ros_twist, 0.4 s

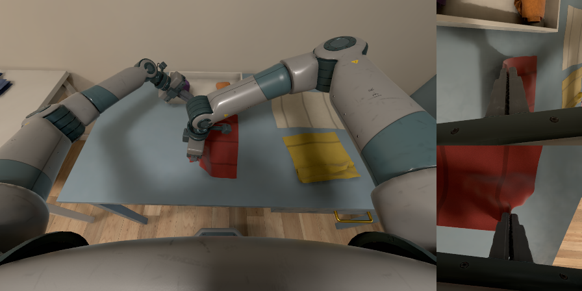R 447 94 910, 1 19 -98, -100 8 0, 3. L 737 102 909, 10 -67 -74, 12 -73 68, 2. Base. Head 0 58. Camera 126 2 1514, 53 0 -85, 0 -100 0

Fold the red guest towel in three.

right_twist: {linear: {x: 0.002, y: 0.101, z: -0.095}, angular: {x: -0.25, y: 0.01, z: 0.09}}
right_gripper: {position: 0.002}
left_twist: {linear: {x: 0.000, y: 0.098, z: -0.090}, angular: {x: 0.01, y: 0.00, z: 0.11}}
left_gripper: {position: 0.005}
cmd_vel: {linear: {x: 0.000, y: 0.000}, angular: {z: 0.000}}
head: {pan: 0.00, tilt: 0.00}
